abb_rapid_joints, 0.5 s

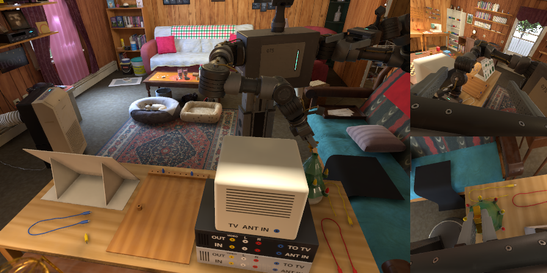R joints 92 25 -100 111 -45 -7 -82, 501 -1 1037, 14 56 -81, 97 -25 -1, 12. L joints 78 54 -35 138 -41 15 -65, 382 99 1391, 12 -98 -14, -99 -12 0, 110. Torso joints 813. Camera 1217 -547 1600, -83 13 -54, 17 98 -3
T_ROB_R: MoveAbsJ [92.4,24.7,-100.2,111.4,-45.4,-7.1,-81.7], vmax, fine, tool0;
T_ROB_R: g_MoveTo 11.7;
T_ROB_L: MoveAbsJ [78.4,54.2,-34.5,137.8,-40.9,14.7,-64.5], vmax, fine, tool0;
T_ROB_L: g_MoveTo 110.0;
Set_torso [813.4];

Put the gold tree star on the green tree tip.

T_ROB_R: MoveAbsJ [91.0,21.4,-100.3,108.2,-44.9,-8.0,-82.1], vmax, fine, tool0;
T_ROB_R: g_MoveTo 0.0;
